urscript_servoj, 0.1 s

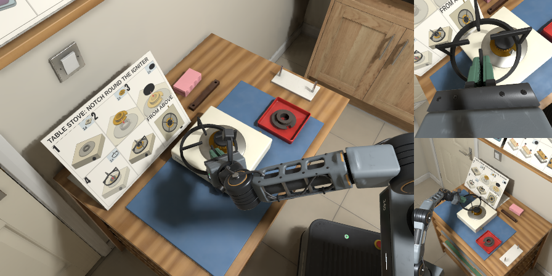R joints -13 47 73 -67 56 -75, 702 5 1040, 50 -67 -55, -80 -60 0, 6. Torso joints 525. Camera 609 446 1825, 14 -53 -84, -97 -26 0
servoj([-0.2350, 0.8154, 1.2679, -1.1765, 0.9794, -1.3003])
rq_move(239)
set_torso([0.525])

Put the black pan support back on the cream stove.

servoj([-0.2093, 0.8443, 1.2279, -1.1522, 1.0753, -1.2545])
rq_move(255)
